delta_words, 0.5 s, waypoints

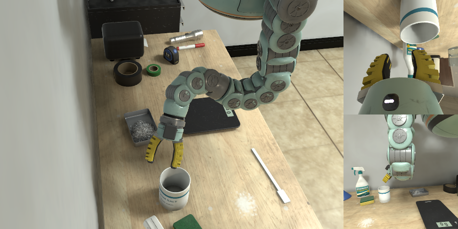R 8 738 531, -20 74 -65, 98 13 -16, 45. Camera 900, 3 72 69, 100 -4 0

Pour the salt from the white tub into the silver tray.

R right 2 up 20 away 10 tipaway 0 close 1
